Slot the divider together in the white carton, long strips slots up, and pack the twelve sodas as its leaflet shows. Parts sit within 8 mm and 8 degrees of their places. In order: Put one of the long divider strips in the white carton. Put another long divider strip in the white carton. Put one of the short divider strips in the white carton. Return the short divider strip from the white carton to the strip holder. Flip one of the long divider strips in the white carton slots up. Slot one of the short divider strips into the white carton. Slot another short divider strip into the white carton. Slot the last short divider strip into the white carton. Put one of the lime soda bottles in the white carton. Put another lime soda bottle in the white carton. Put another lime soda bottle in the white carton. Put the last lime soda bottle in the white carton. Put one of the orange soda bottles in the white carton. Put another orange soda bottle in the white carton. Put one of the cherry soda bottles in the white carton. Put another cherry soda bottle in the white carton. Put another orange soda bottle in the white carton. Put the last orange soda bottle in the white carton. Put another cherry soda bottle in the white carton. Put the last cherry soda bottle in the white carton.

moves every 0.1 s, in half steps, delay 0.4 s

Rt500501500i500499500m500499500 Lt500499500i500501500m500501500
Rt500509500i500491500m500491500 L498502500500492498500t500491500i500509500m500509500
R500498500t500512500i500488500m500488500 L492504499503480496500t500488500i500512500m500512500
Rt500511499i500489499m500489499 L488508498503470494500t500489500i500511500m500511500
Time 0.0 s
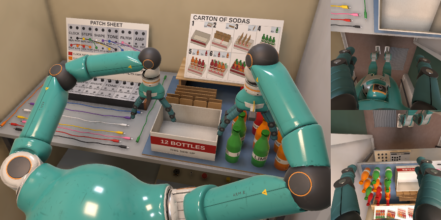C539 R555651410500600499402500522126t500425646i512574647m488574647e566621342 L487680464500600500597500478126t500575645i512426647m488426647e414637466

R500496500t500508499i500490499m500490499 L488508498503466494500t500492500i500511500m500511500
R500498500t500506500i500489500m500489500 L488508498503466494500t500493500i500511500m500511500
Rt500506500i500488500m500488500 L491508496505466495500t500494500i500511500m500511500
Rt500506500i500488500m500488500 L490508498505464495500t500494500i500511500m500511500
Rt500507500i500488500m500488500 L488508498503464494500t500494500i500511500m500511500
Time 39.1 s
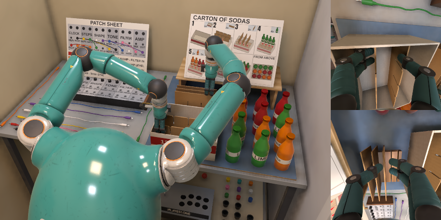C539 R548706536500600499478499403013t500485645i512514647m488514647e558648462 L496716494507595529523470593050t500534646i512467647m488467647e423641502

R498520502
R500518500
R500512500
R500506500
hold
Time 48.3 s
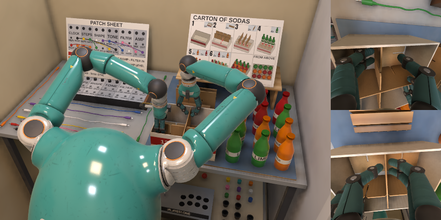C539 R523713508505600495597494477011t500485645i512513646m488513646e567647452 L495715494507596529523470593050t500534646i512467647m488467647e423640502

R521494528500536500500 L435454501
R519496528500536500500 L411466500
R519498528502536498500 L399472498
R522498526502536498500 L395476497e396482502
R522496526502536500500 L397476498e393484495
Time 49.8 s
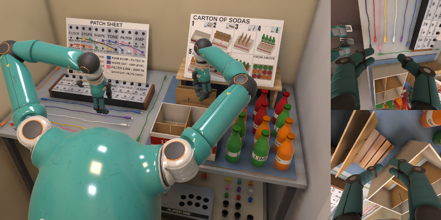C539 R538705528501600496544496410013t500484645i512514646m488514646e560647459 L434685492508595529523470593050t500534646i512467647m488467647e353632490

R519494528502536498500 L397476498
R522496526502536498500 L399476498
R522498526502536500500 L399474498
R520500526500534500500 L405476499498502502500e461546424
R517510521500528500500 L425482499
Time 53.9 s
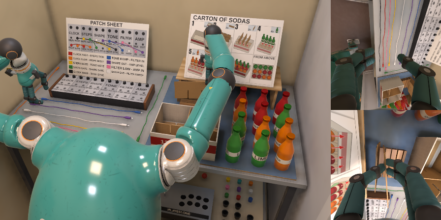C539 R547694543502600499501499400000t500492644i512506646m488506646e547645469 L379671492508596528523471593050t500534646i512467647m488467647e317654447

R467466470498464498500
R467476470498464498500
R465482471498464500500e510482479
R463490471500464500500
R461496469500464500500
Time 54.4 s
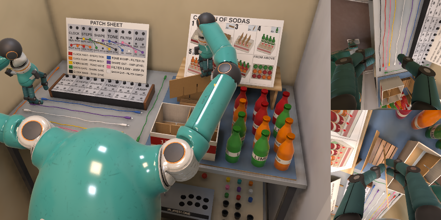C539 R538679534504600499538498408000t500492644i512506646m488506646e550637463 L379671491508596528523471593050t500534646i512467647m488467647e317654447

R461500467498464500500
R461504469498464498500
R459504468498464498500
R457504466498466500500
R456506464498466500500
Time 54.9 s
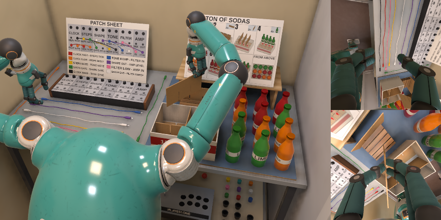C539 R528677526505600501565497424000t500492644i512506646m488506646e554634458 L379671491508596528523471593050t500534646i512467647m488467647e317654447

R456506464500464498500
R456506464500464498500
R457508466498466500500e501494494
R466518476498468500500
R476524488498472500500
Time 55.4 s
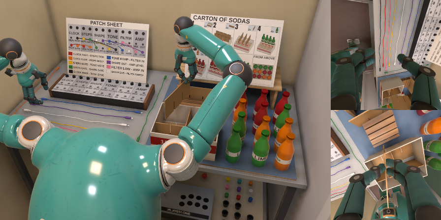C539 R517678517507600502587495450000t500492644i512506646m488506646e556633456 L379671491508596528523471593050t500534646i512467647m488467647e317654447

R489516496498484500500
hold
hold
R502482498500508502500 L516506501t500495500i500504500m500504500
R508464499500516502500 L536512500498500502500t500487500i500512500m500512500
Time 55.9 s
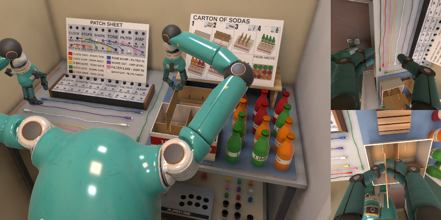C539 R508682510507600503597494478000t500492644i512506646m488506646e556633456 L379671491508596528523471593050t500534646i512467647m488467647e317655447

R519460505500524500500 L563518499495500503500i500512500m500512500
R530466515500532500500 L583524501493498503500t500494498i500504499m500504499
R540478527500536502500 L593526500492498501500t500497500i500502500m500502500
R544490536500538502500 L596526499492500501500t500494498i500504499m500504499
R546494539500538500500 L598528499494500501500t500487496i500510498m500510498
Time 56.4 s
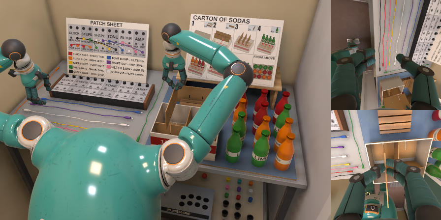C539 R509677510507600502595494470000t500492644i512506646m488506646e556631455 L385673491507596527523472593036t500526646i512474647m488474647e319650453

R544494536500536500500 L597528501494498501500t500499500i500501500m500501500e581460590
R544496536500536500500 L598528499493500503500t500504502i500499501m500499501e588464585
R543500534500536502500 L596528499494500501500e594472574
R541506534500538502500 L596528499494500501500e598480566
R539510533500538500500 L597526501494500501500e603484559
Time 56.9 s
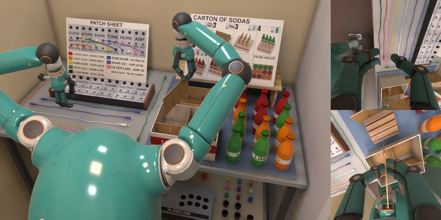C539 R520673519506600500580495440000t500492644i512506646m488506646e554632457 L411681491505598521523479595015t500514643i512483645m488483645e337638479

R539516533500536500500 L597528501492498501500t500501500
R539522531500536500500 L598528499492498501500
R537534531500536500500 L598528499494500501500
R535542531500536500500 L596528499494500501500
R533550530500536500500 L596528499494500501500
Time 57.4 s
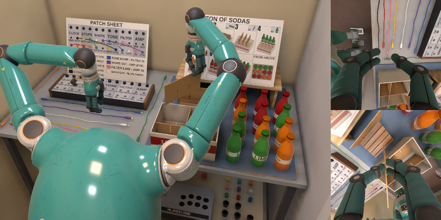C539 R531674528504600497553495416000t500492644i512506646m488506646e550634461 L438689491503599514523486596023t500520646i512480647m488480647e366633498

R531554530500536500500 L596528499494500499500e596510511
R531556530500538502500 L598528499494500499500e595512505
R530556528500538502500 L595526501494500501500e593518500
R528556527500536500500 L593526500494498501500
R524556527500536500500 L589526500494498499500
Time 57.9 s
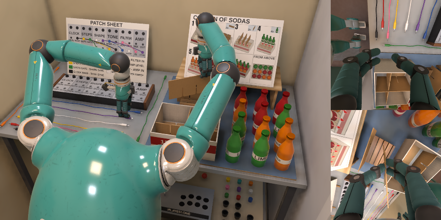C539 R542687538502600495518494402000t500492644i512506646m488506646e547642467 L468698490501600506522494597024t500521646i512480647m488480647e395635505

R516550515500532500500 L569520498496500499500
R508542503500526500500 L547514500496500499500
R502522498502514500500 L522506500
hold
hold
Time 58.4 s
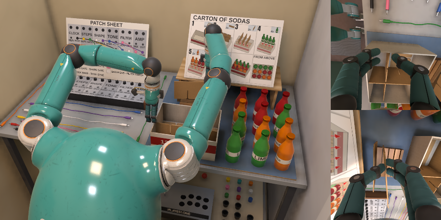C539 R548701544499600494486494401000t500492644i512506646m488506646e542652474 L490704490499600500521500598024t500521646i512480647m488480647e419641504

hold
R502504500500502502500 L500512502502504498500
R504508499499502506500 L501524506502506498500
R504508499 L501528506
R502506500 L500524502500502500500
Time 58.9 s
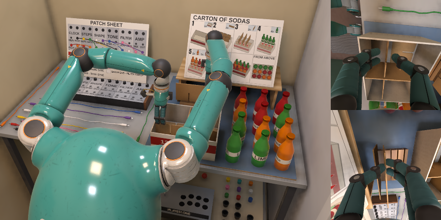C539 R549705544499600495478494403000t500492644i512506646m488506646e545653473 L494706490499600499521501598024t500521646i512480647m488480647e421642504

L500522500
R500502500 L500520500
R500504500 L500512500
R500508500 L500504500
R500508500
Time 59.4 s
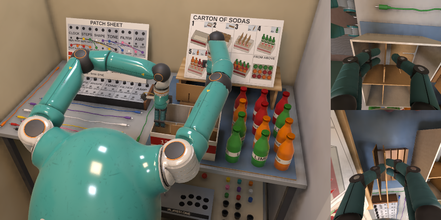C539 R549706544496600494477493403000t500492644i512506646m488506646e545654473 L495712491500600500524500597024t500521646i512480647m488480647e421646505

R500508500
hold
R502508500498502500500
hold
Rt500518491i500484492
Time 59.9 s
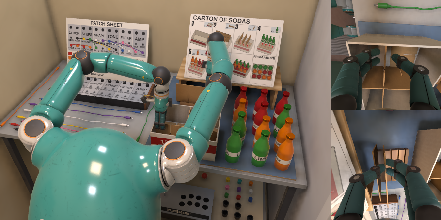C539 R549707544496600494477494403000t500492644i512506646m488506646e545654473 L495714491500600500524500597024t500521646i512480647m488480647e421646505

Lt500496500i500504500m500504500
R502502500t500519490i500483491m500485493 Lt500495500i500505500m500505500
R500496500 Lt500495500i500505500m500505500
R500494498 Lt500495500i500505500m500505500
Lt500495500i500505500m500505500
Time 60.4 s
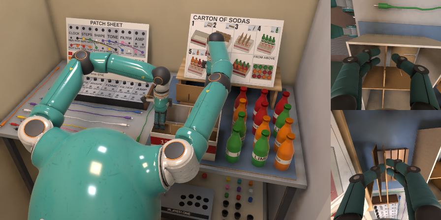C539 R549707544496600494476493403000t500492644i512506646m488506646e544655473 L494714491500600500524500597024t500521646i512480647m488480647e421646505

Lt500495500i500505500m500505500
R500502500 Lt500495500i500505500m500505500
R500506500 Lt500495500i500505500m500505500
R500506500 Lt500495500i500505500m500505500
R500506500 Lt500496499i500503499m500503499
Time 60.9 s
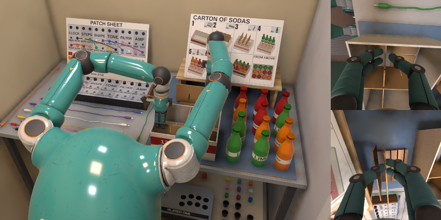C539 R549706544496600494476493403000t500492644i512506646m488506646e544654473 L495714491500600500524500597008t500513646i512488647m488488647e421646505

R500508500 Lt500488494i500509496m500509496
Lt500480488i500515492m500515492
Lt500478487i500517491m500517491
Lt500478487i500518491m500518491
hold
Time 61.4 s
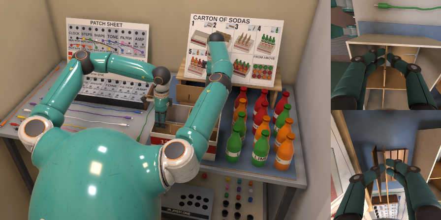C539 R549708544496600493476493403000t500492644i512506646m488506646e545655473 L495714491500600500524500597000t500508646i512492647m488492647e421646505

hold
R500508500 Lt500479488
R500518500
R500522500
R500518500
R500510500
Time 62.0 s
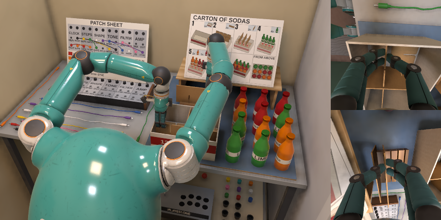C539 R549709544496600494476493403000t500492644i512506646m488506646e545655473 L495714491500600500524500597000t500507645i512493646m488493646e421646505

hold
hold
Rt500515493i500487494m500488495
Rt500505498i500495498m500496498
Rt500499500i500501500m500501500
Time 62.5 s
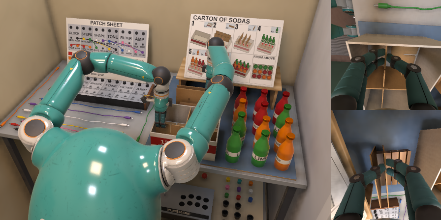C539 R549713544496600494476493403000t500492645i512506646m488506646e546657473 L495714491500600500524500597000t500507645i512493646m488493646e421646505

Rt500498500i500502500m500502500
Rt500497500i500503500m500503500
R500502500t500496500i500504500m500504500
hold
R500500500i500504500m500504500
Ri500503500
Rt500499500i500503500
R500498500
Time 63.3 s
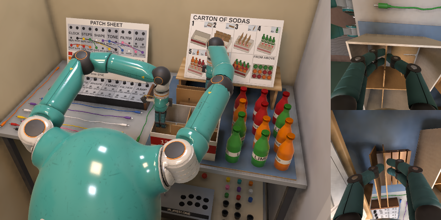C539 R549713544496600493476493403007t500486645i512511646m488511646e546657473 L495714491500600500524500597000t500507645i512493646m488493646e421646505

R500482500m500501500
R498466498500498500500
R492468490502486500500
R485478481502474500500e526470478
R482488474502468500500
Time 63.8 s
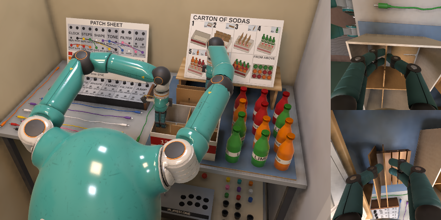C539 R550711544496600494476493403012t500485645i512514646m488514646e546656473 L495714491500600500524500597000t500507645i512493646m488493646e421646505

R481494472502464500500
R478498474500462500500
R478498474500464500500
R478498474502464500500
R481498472502464500500
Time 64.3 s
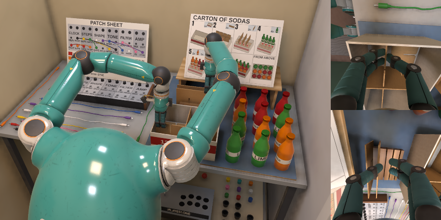C539 R545706538498600494503495400012t500485645i512514646m488514646e553650467 L495714491500600500524500597000t500507645i512493646m488493646e421646505

R481496472502464502500
R479496472500464502500
R479498472500464500500
R480498474502464500500
R480498474502462500500
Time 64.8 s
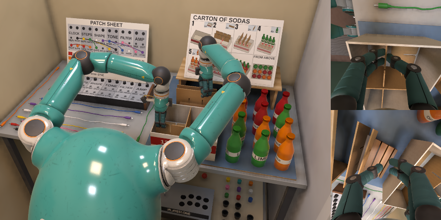C539 R539705530499600495537496407012t500485645i512514646m488514646e559647461 L495714491500600500524500597000t500507645i512493646m488493646e421646505

R481498472500464500500
R479498472500464502500
R478498474502464502500
R478500474502464500500
R479498472500464500500e509490483
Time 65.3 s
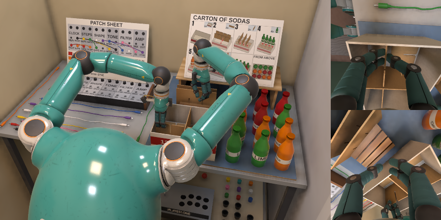C539 R534704523500600496565497424012t500485645i512514646m488514646e563646456 L495714491500600500524500597000t500507645i512493646m488493646e421646505

R479498472500464500500
R479498472502464500500
R480498474502464500500
R480500474500464500500
R483510479500472500500
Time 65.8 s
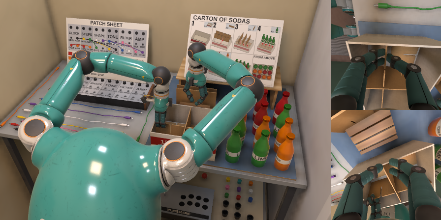C539 R528704515501600498587498451012t500485645i512514646m488514646e566645452 L495714491500600500524500597000t500507645i512493646m488493646e421646505

R489518484500480502500
R495514493500490502500
R498506498500496500500
hold
hold
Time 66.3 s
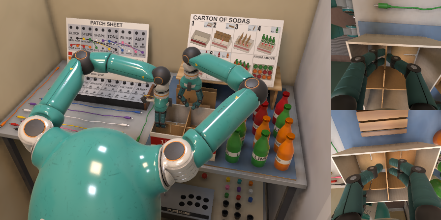C539 R523706509500600499598499478012t500485645i512514646m488514646e568645450 L495714491500600500524500597000t500507645i512493646m488493646e421646505

R498508498500502498500
R498518498501502496500
R498522498499502496500
R498520500
R500518500
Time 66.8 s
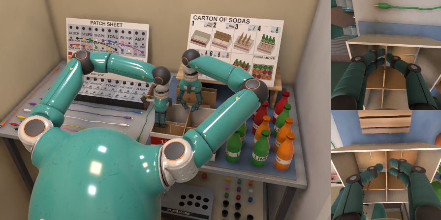C539 R523707508501600499598499479012t500485645i512514646m488514646e569646450 L495714491500600500524500597000t500507645i512493646m488493646e421646505

R500516500
R500510500
hold
hold
hold
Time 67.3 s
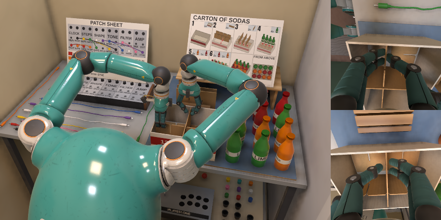C539 R523713508503600499597497478012t500485645i512514646m488514646e568648451 L495714491500600500524500597000t500507645i512493646m488493646e421646505

Rt500504500i500496500m500496500
hold
Ri500495500m500496500
Rt500504500i500495500m500495500
Ri500495500
Rt500504500i500495500m500495500
Rt500503499i500497499m500497499
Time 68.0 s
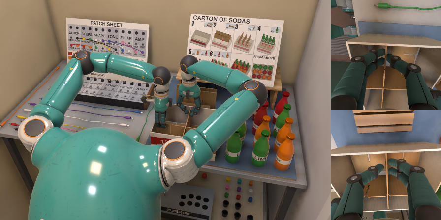C539 R523713508503600499597497478005t500489645i512511646m488511646e569648451 L495714491500600500524500597000t500507645i512493646m488493646e421646505

Rt500512494i500491495m500491495
Rt500520488i500484491m500484491
Rt500523486i500482490m500482490 Lm500519490
R500492500m500483491
R500474500
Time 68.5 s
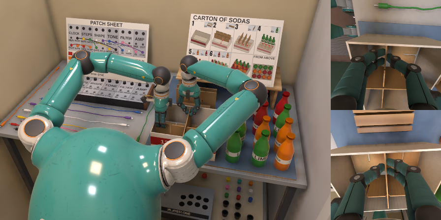C539 R523713508503600499597497478000t500492645i512507646m488507646e569648451 L495714491500600500524500597000t500507645i512493646m488493646e421646505

R500456500
R500446500e495476493
R500444498e493472493
R500444498
R500442500
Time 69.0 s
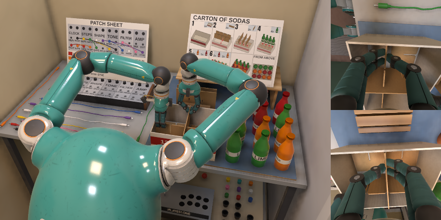C539 R523708508503600499597497478000t500493644i512506646m488507646e568646450 L495714491500600500524500597000t500507645i512493646m488493646e421646505

R498444500
R498442500
R500438500
R511448518500508500500
R529468552500518500500
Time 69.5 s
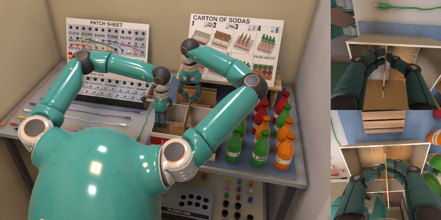C539 R523690508503600499597497478000t500493644i512506646m488507646e566640449 L495714491500600500524500597000t500507645i512493646m488493646e421646505

R540486570500526500500e470496531
R543494567498532498500
R539496554500536498500
R535500541500538498500
R531502530500536500500
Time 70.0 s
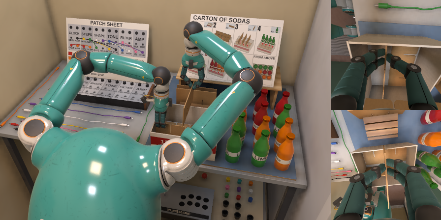C539 R528681517503600498594497466000t500493644i512506646m488507646e561637453 L495714491500600500524500597000t500507645i512493646m488493646e421646505

R528502525500536500500
R525500521500536498500
R523500518500536498500
R523502518500536498500
R522504516500536500500
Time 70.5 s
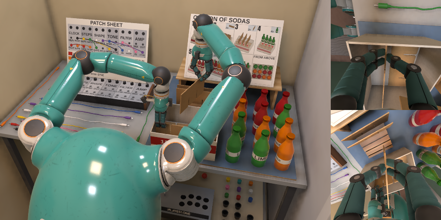C539 R538680529502600496577496436000t500493644i512506646m488507646e555638460 L495714491500600500524500597000t500507645i512493646m488493646e421646505

R520506514500536500500
R518510513500536500500
R514514511500536498500
R512516510498536498500
R510520510498536500500
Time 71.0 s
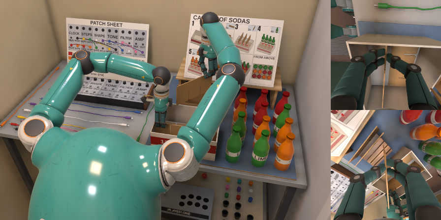C539 R544681533502600495550495414000t500493644i512506646m488507646e551639463 L495714491500600500524500597000t500507645i512493646m488493646e421646505

R509524508500536500500
R507528507500536500500
R505530505500536500500
R503534505500536500500
R503536505500536498500
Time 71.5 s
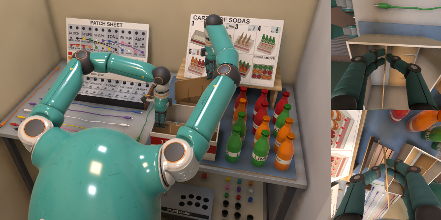C539 R547686536501600494518494402000t500493644i512506646m488507646e549642466 L495714491500600500524500597000t500507645i512493646m488493646e421646505

R501540506500530498500
R499546504500524500500
R500548502500516502500e508512499
R500544502
R500530502
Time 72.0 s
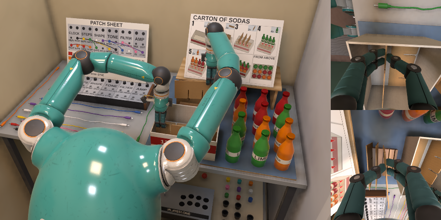C539 R548696537500600494485494401000t500493644i512506646m488507646e551646467 L495714491500600500524500597000t500507645i512493646m488493646e421646505

hold
hold
hold
R500504498500502502500 L499498494494500501500
R500506498500504502500 L498496489485500503500
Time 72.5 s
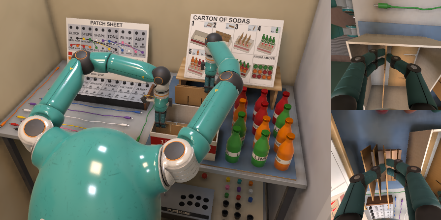C539 R548705538499600494478494403000t500493644i512506646m488507646e553649467 L495714491500600500524500597000t500507645i512493646m488493646e421646505

R500508500 L496498487481500505500
R500506500 L497500485479500504500
L497502485479500504500
R500500500 L495502485481500505500
L497502483481500505500
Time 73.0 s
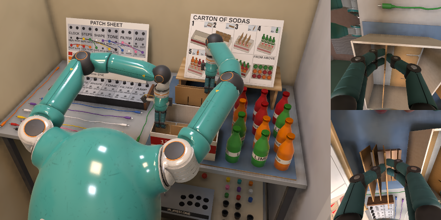C539 R548706538498600494476493403000t500493644i512506646m488507646e553650466 L494713489498600491524509597000t500507645i512493646m488493646e421648506

L497502483479500506500
L497504485479500506500
L496504487483500503500
L497502491489500502500
hold
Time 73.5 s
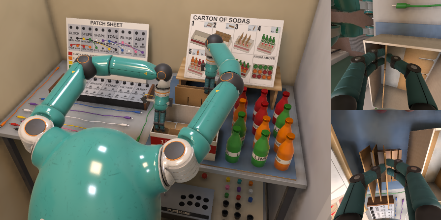C539 R548707538498600494476493403000t500493644i512506646m488507646e553650467 L493714484493596472523529593000t500507645i512493646m488493646e422654507

hold
hold
R500502498500502502500 L500502500
R500504498 L500504500
hold
R500504500 L500502500
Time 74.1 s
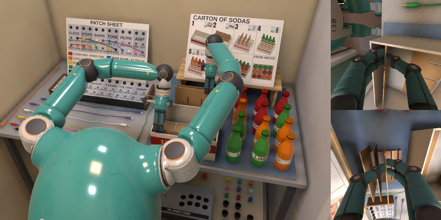C539 R548707538498600494476493403000t500493644i512506646m488507646e553650467 L492714482491593464522537590000t500507645i512493646m488493646e423656507

R500506500
R500506500
R500506500
hold
R500502500
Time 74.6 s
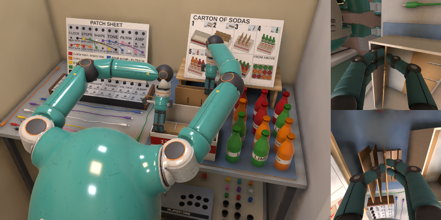C539 R548708537497600493475493403000t500493644i512506646m488507646e554650466 L492715482491593464523537590000t500507645i512493646m488493646e423657507

hold
hold
R500508500 L500502500
R500516500
R500520500 L500502500
R500518500 L500504500
